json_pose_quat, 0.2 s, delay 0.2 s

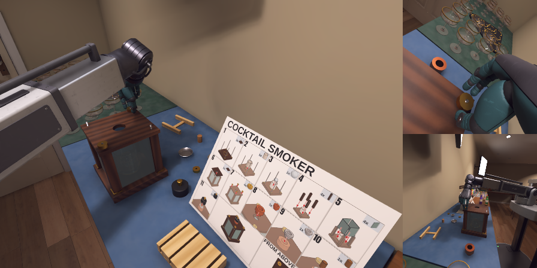R 672 215 1079, 1 -1 -100, 25 97 0, 34, tips 15 23 122, 24 72 123, 6 72 123, -8 32 78, -18 32 70. Base. Camera 251 -439 1457, 65 52 -56, 61 -79 -2
{"arm": {"position": [0.672, 0.215, 1.079], "rotation": [0.004, 0.126, 0.992, -0.002], "gripper": 0.034, "thumb": [0.015, 0.023, 0.122], "index": [0.024, 0.072, 0.123], "middle": [0.006, 0.072, 0.123], "ring": [-0.008, 0.032, 0.078], "little": [-0.018, 0.032, 0.070]}, "base": [0.000, 0.000, 0.000]}

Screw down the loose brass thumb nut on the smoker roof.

{"arm": {"rotation": [0.002, 0.127, 0.992, -0.002], "gripper": 0.024, "thumb": [0.015, 0.028, 0.122], "index": [0.024, 0.067, 0.123], "middle": [0.006, 0.068, 0.123], "little": [-0.018, 0.033, 0.071]}}
